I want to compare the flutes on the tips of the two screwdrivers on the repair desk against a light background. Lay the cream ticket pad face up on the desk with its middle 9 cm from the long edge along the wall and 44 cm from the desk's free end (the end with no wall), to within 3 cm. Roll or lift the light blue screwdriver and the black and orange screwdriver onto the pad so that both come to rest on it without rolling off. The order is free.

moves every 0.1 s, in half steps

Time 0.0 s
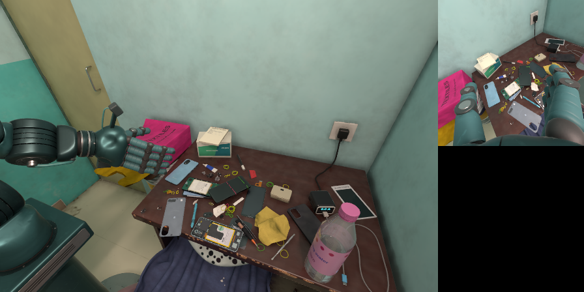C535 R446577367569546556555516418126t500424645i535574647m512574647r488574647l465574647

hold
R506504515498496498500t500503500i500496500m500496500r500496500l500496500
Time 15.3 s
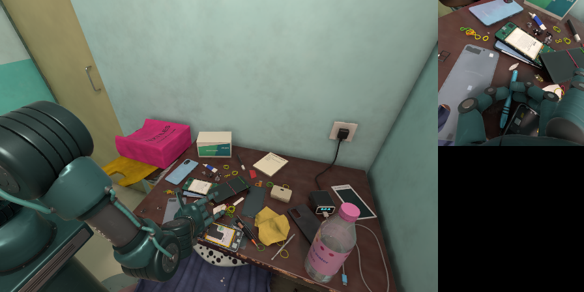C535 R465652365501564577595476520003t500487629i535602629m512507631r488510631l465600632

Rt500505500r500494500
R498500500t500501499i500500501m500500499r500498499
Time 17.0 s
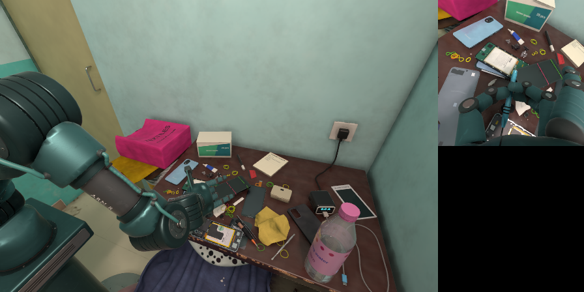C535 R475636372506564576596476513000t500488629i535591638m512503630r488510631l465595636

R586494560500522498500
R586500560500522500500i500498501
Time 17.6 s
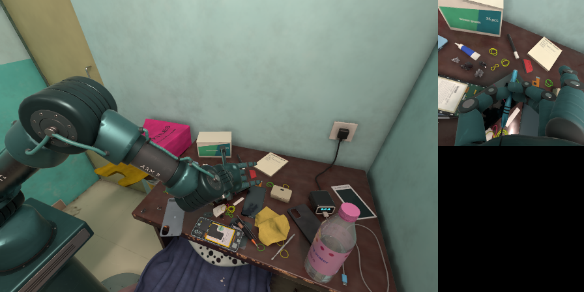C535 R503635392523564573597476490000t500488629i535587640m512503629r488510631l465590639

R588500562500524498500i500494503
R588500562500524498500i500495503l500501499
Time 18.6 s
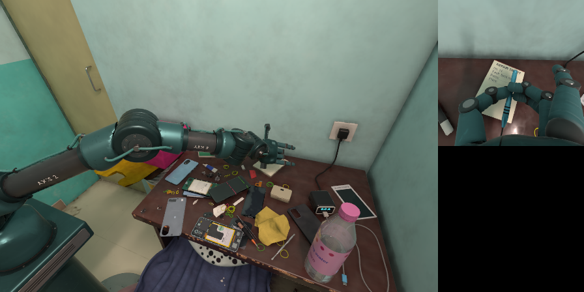C535 R551637425550565557585476453000t500488629i535579645m512502629r488510631l465585642

R535548522500508498500
R522548512
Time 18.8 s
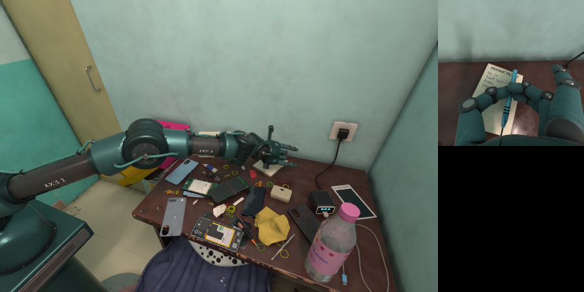C535 R554641427552565556584476450000t500488629i535578645m512502629r488510631l465584643

R511542507500504498500i500501499
R504530502t500503498i500502499r500495497
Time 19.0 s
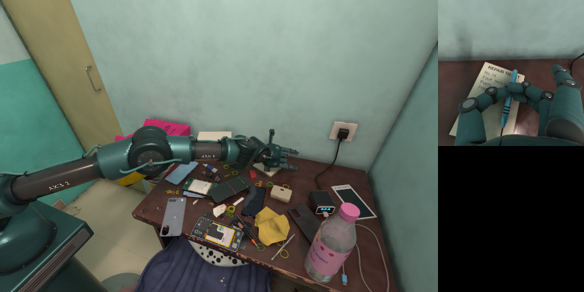C535 R556647428553565555583476449000t500488629i535578645m512502629r488510631l465583643

R500522502t500502499i500505498m500501501r500496498l500501499
R500512500i500508496l500503498
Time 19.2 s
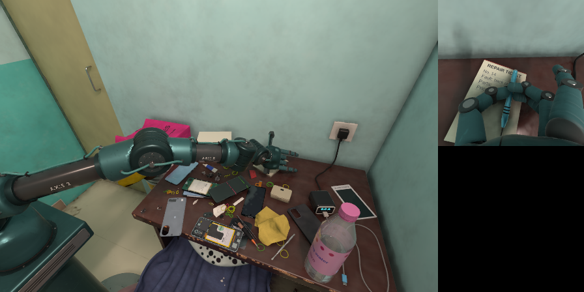C535 R556649429553564555582475449000t500488629i535580644m512502629r488510631l465583643

R500506500i500508496l500505497
Ri500507496l500505497
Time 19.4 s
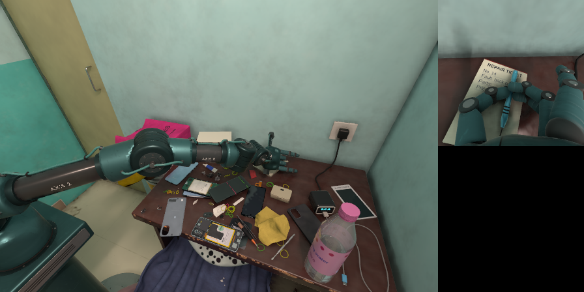C535 R556650429553564555582475449000t500488629i535585642m512503630r488510631l465585642

hold
Rt500502499r500497499
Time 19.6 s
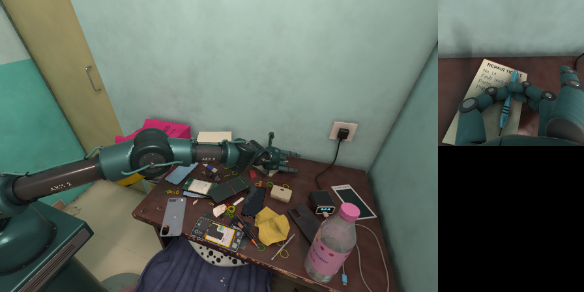C535 R556650429553564555582475449000t500488629i535589639m512503630r488510631l465588640

Rt500501500i500499501r500499500l500499500
Rt500499500i500498501r500501500l500498501
Rm500501500
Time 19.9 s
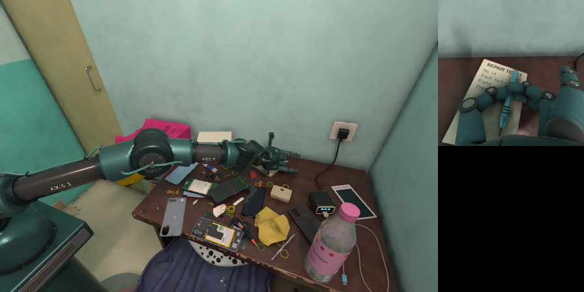C535 R556650429553564555582475449001t500488629i535587640m512503630r488510631l465587640

Rt500498500m500502500r500502500
Rt500498500m500502500r500502500
Rt500496500m500504500r500504500
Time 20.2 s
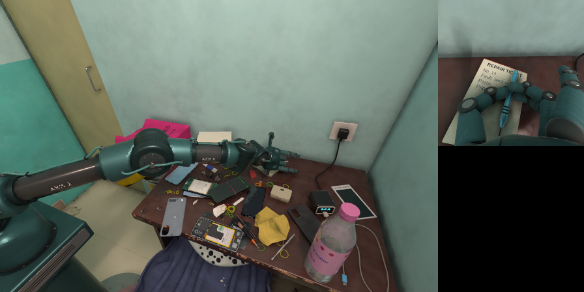C535 R556650429553564555582475449003t500487629i535586641m512504630r488511631l465586641

Rt500494499i500505497m500509500r500508500l500505497
Rt500493500i500510494m500512501r500510500l500510494
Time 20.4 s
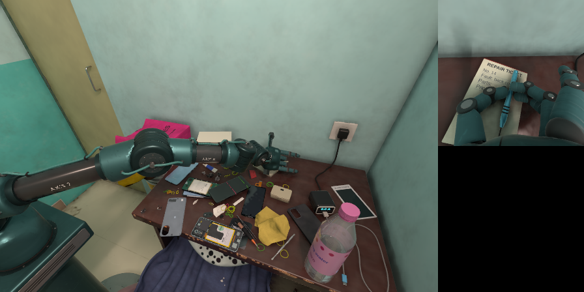C535 R556650429553564555582475449008t500484629i535587640m512508630r488514631l465587640

Rt500495499i500512492m500510501r500505500l500511492
Rt500497500i500510493r500501500l500510493
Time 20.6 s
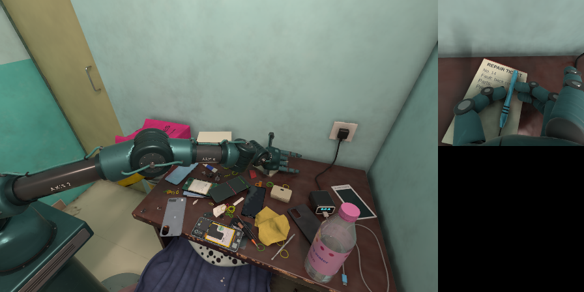C535 R556650429553564555582475449016t500482629i535593637m512514630r488519631l465594636

Rt500498500i500507495l500504496
R500496500t500498500l500503498
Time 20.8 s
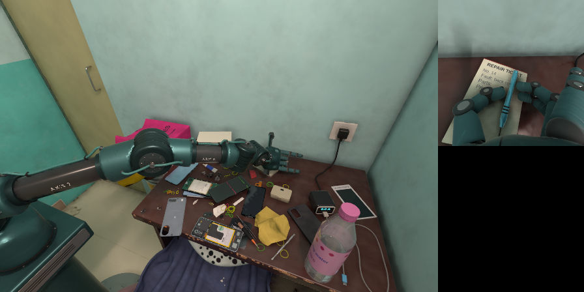C535 R556650429553564555582475449020t500480628i535600631m512517631r488519631l465597634

R500472498500504500500i500502498r500499500l500504496
R497446494500508500500t500499500
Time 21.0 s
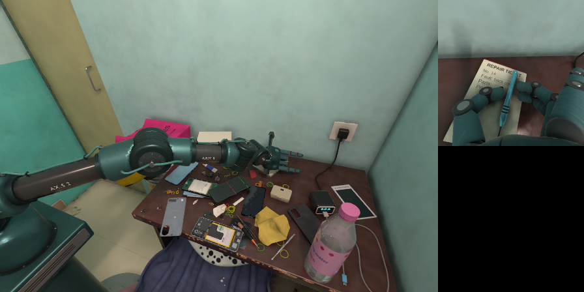C535 R556648428554564554582475448020t500480628i535601631m512517631r488519631l465598633

R488432481500518500500i500502498l500504496
R480436464500526502500i500503497
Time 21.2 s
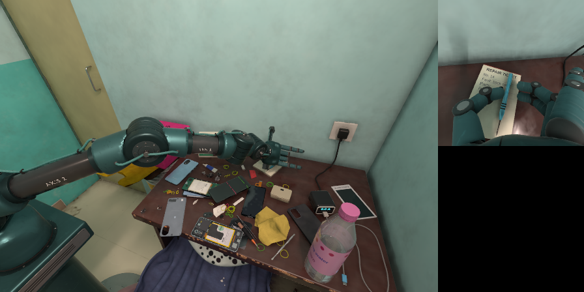C535 R556642427556564552580475445020t500479628i535600631m512518631r488518631l465600631

R472456451500532500500
R467484440500536500500
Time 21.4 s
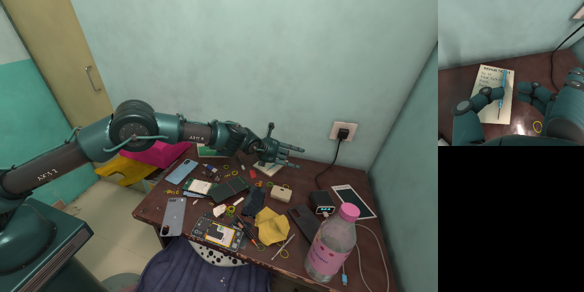C535 R552635421563564544571476434020t500479628i535600631m512518631r488518631l465602629

R462498438498536500500
R462500436498538500500
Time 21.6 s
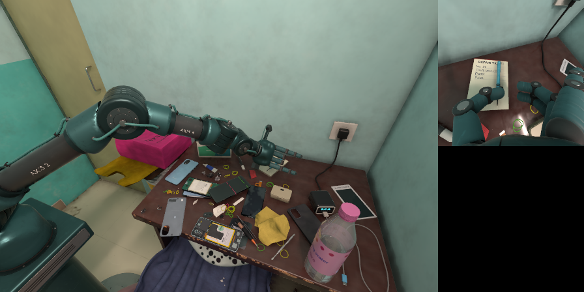C535 R548635414568564536562476425020t500479628i535600631m512518631r488518631l465602629

R464500436498538500500
R466500436498538502500
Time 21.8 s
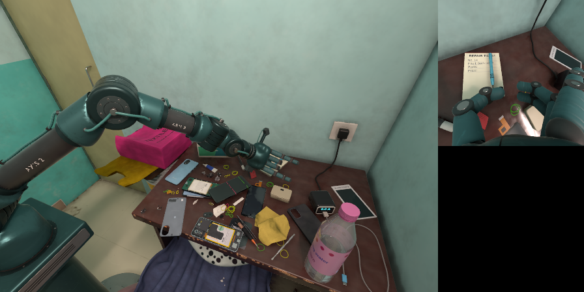C535 R545635408572564528553476419020t500479628i535600631m512518631r488518631l465602629

R464502436500538502500
R466502436500538500500
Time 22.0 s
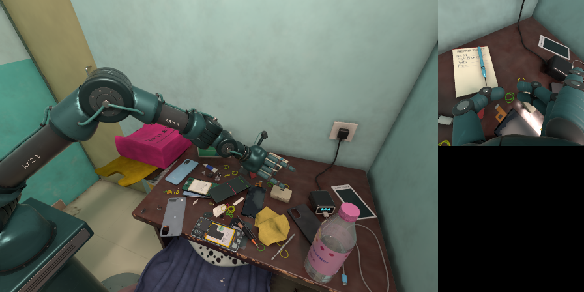C535 R541635399575564516539477411020t500479628i535600631m512518631r488518631l465602629

R466500438498538500500
R466502438498538500500
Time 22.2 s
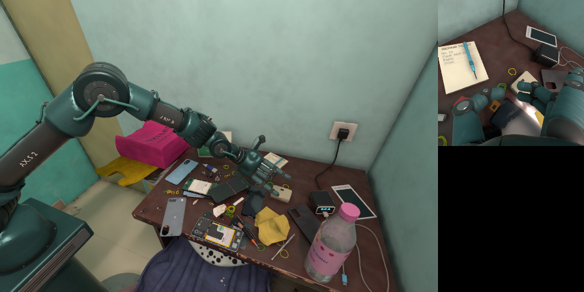C535 R537635392577564505526476406020t500479628i535600631m512518631r488518631l465602629

R466500436498538500500
R466502436498538500500
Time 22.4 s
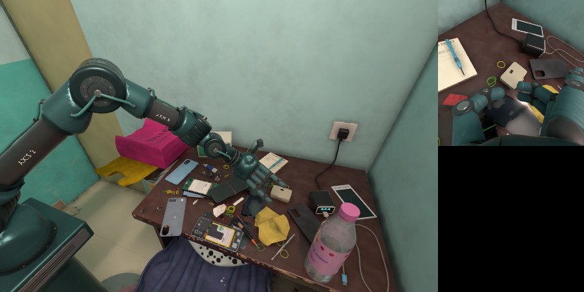C535 R534635386577564497516476404020t500479628i535600631m512518631r488518631l465602629

R466502438500538500500
R468500437500538502500
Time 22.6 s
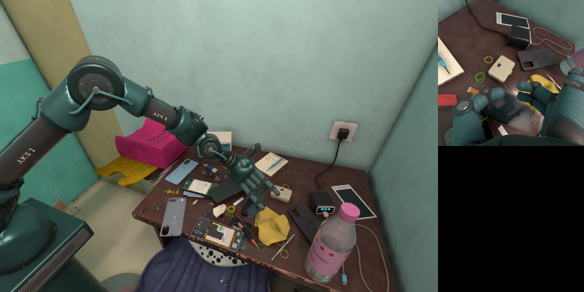C535 R529635377575564484499476403020t500479628i535600631m512518631r488518631l465602629

R468500435498540502500
R466502438498540500500
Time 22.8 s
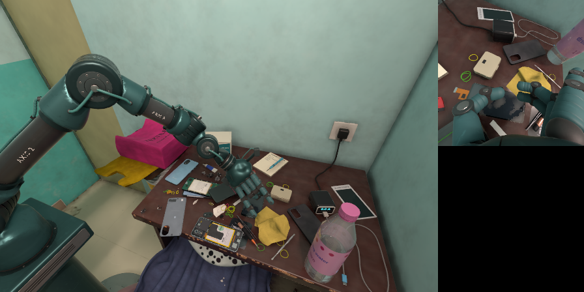C535 R526634370572564473485476404020t500479628i535600631m512518631r488518631l465602629

R466504438498538500500
R468504437500536500500
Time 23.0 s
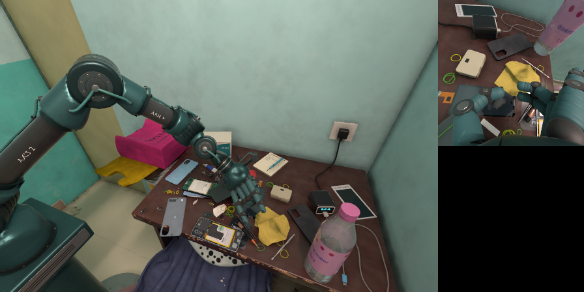C535 R523634365569564466475476406020t500479628i535600631m512518631r488518631l465602629

R471510441500534500500
R473516445498532500500
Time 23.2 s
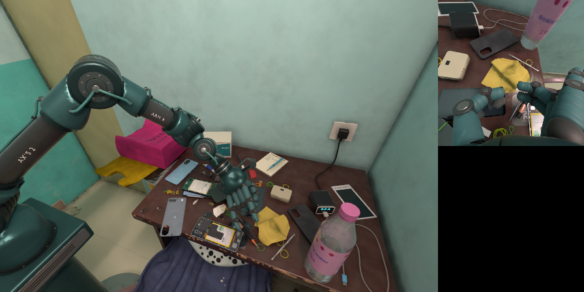C535 R519635358564564457463477410020t500479628i535600631m512518631r488518631l465602629

R476520450498528502500
R479522456500526502500
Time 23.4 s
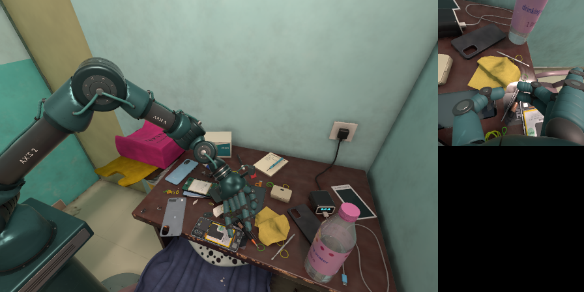C535 R516637350557564449452476416020t500479628i535600631m512518631r488518631l465602629

R482526464500522500500
R486526469498516500500
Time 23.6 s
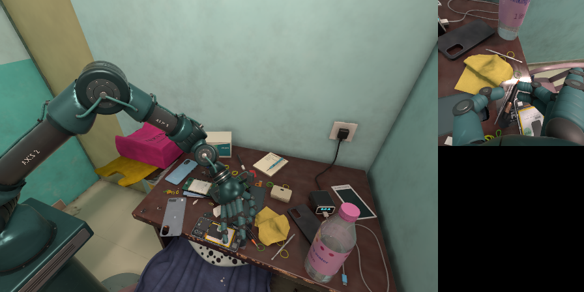C535 R514640346552565444445476420020t500479628i535600631m512518631r488518631l465602629

R492516483498510500500
R497506494500504500500
